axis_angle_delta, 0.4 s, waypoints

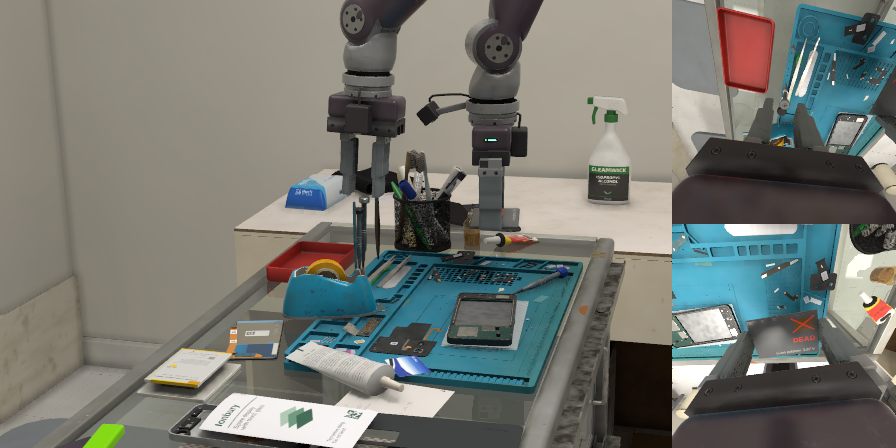R 418 -35 97, 0 0 -100, 16 -99 0, 90. L 584 13 136, 6 4 -100, -100 0 -6, 31. Base. Camera 121 1414 486, 33 -91 -26, -94 -33 -3

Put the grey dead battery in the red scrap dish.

right position: 0.0 0.0 0.0; gripper: 8.1
left position: 0.9 3.8 3.0; rotation: 0.05 -0.27 -0.96 9.3; gripper: 6.5
base: 0.0 0.0 0.0
